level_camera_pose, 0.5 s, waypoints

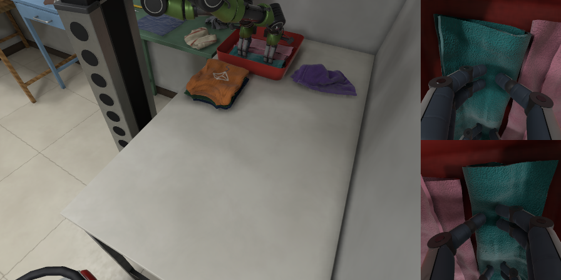R 278 623 1035, 3 100 6, -46 7 -88, 13, tips 0 -16 145, 12 15 147, -12 15 147. L 166 626 1093, 0 100 0, 46 0 89, 12, tips 0 15 146, 12 -14 147, -12 -14 147. Base. Camera 659, 0 76 65, 100 0 0
R569656509503600506454507412013t500500500i500500500m500500500 L541656523500600500546500589012t500500500i500500500m500500500 B500500500

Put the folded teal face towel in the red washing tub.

R570653509503600506454507412021t500492500i500507500m500507499 L542654524500600500546500589023t500510499i500491500m500490500
